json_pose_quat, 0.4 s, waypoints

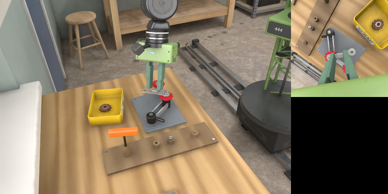R 963 -48 76, 28 18 -94, 41 -91 -5, 23. Camera 1354 425 517, -48 -64 -60, -77 64 -7
{"arm": {"position": [0.963, -0.048, 0.076], "rotation": [0.060, -0.965, -0.205, -0.155], "gripper": 0.023}}

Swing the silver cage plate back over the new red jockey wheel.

{"arm": {"position": [0.963, -0.049, 0.066], "rotation": [0.060, -0.965, -0.203, -0.156], "gripper": 0.024}}
